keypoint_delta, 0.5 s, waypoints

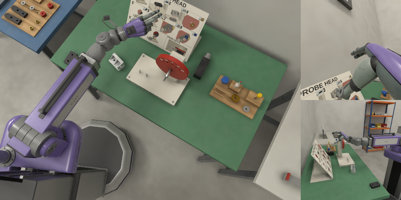R -14 870 639, 62 32 71, 68 -67 -30, 93, tips 15 -10 122, 24 103 119, 6 105 123, -8 31 78, -19 32 71. Base. Camera 1201, -1 96 27, 100 1 0

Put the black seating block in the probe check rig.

R409567599400542475396533596t500500500m499500500r500500501l501500500
